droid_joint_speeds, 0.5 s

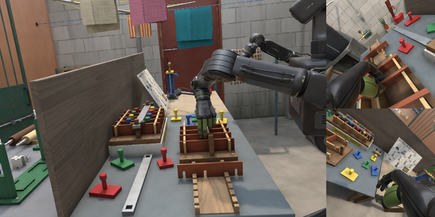R joints 98 109 -62 123 -83 85 -164, 302 -452 214, 0 0 -100, 100 0 0, 15, tips 15 32 124, 24 62 126, 6 62 126, -10 40 66, -22 39 60. L joints 108 -3 -116 76 111 -110 172, 442 40 67, -1 6 -100, 20 -98 -6, 3, tips 15 -37 124, 24 -55 125, 7 -56 125, -10 -42 56, -22 -42 51. Torso joints 281. Base. Camera 304 1047 436, 27 -93 -24, -96 -26 -9

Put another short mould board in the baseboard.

[0.00, 0.00, 0.00, 0.00, 0.00, 0.00, 0.00, 0.84, 0.000, 0.000, 0.000, 0.000, 0.000, 0.000, 0.000, 0.000, 0.000, 0.000, 0.000, 0.000, 0.000, 0.000, 0.000, -0.01, -0.01, -0.01, 0.00, 0.00, 0.02, 0.00, 1.00, -0.002, 0.026, 0.007, 0.003, -0.010, 0.005, 0.001, -0.008, 0.003, 0.000, 0.000, 0.000, 0.000, 0.000, 0.000, 0.000, 0.000, 0.000, 0.000]
